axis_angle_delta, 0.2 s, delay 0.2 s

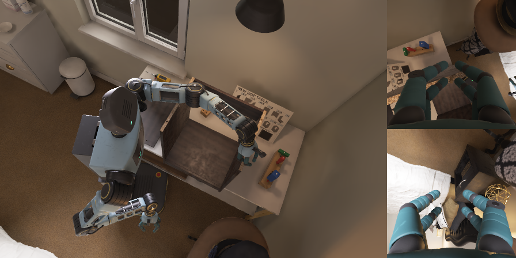R 181 -333 938, 0 -50 -87, 100 0 0, 40, tips 19 -28 131, 19 28 131, -19 28 131, -19 -28 131. L 624 -24 1349, 30 -27 -91, -67 -74 0, 11, tips 19 14 131, 19 -14 131, -19 -14 131, -19 14 131. Base. Camera 304 -388 2448, 4 41 -91, 99 8 8

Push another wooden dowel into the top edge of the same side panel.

right position: 0.0 0.0 0.0; gripper: 4.0; thumb: 0.0 0.0 0.0; index: 0.0 0.0 0.0; middle: 0.0 0.0 0.0; ring: 0.0 -0.1 0.0
left position: 0.6 0.3 2.0; gripper: 1.2; thumb: 0.0 0.0 0.0; index: 0.0 -0.1 0.1; middle: 0.0 0.0 0.0; ring: 0.0 0.0 0.0
base: 0.0 0.0 0.0
